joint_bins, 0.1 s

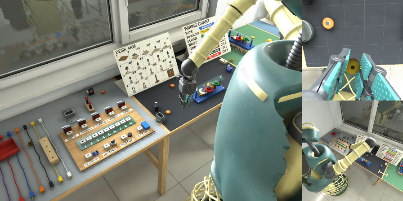R joints 115 9 44 121 -88 -42 -77, 528 52 108, 0 0 -100, -4 -100 0, 21. Torso joints 704. Base. Camera -362 565 1017, 71 -25 -66, -33 -94 0

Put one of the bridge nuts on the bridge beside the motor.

131 136 127 127 133 125 116 26 128 128 128 128
